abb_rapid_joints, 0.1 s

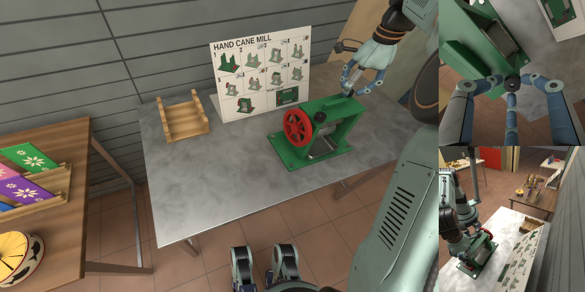R joints 25 26 61 5 83 27, 524 -226 218, -1 0 -100, 62 -79 0, 36, tips 0 -26 146, 23 13 146, -23 13 146. Torso joints 115. Base. Camera 64 206 593, 57 -3 -82, -5 -100 0
MoveAbsJ [24.6,25.6,60.7,4.7,82.8,27.2], vmax, fine, tool0;
g_MoveTo 36.2;
Set_thumb [0.0,-25.9,146.0];
Set_index [22.6,13.0,146.4];
Set_middle [-23.0,12.7,146.3];
Set_torso [115.1];
Set_base [0.0,0.0,0.0];

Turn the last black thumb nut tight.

MoveAbsJ [24.6,25.5,60.9,4.7,82.5,0.7], vmax, fine, tool0;
g_MoveTo 36.5;
Set_thumb [0.0,-26.0,146.0];
Set_index [22.3,13.1,146.3];
Set_middle [-23.1,12.9,146.3];
Set_base [0.1,0.0,0.0];
